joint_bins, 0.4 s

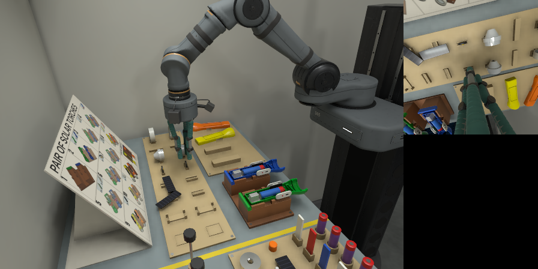R joints -2 14 39 92 -15 57 -57, 616 -81 857, 0 0 -100, 49 -87 0, 21. Torso joints 703. Base. Camera 768 640 1324, -25 -84 -48, -95 31 -6

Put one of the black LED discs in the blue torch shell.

126 129 135 133 132 114 133 41 128 128 128 128
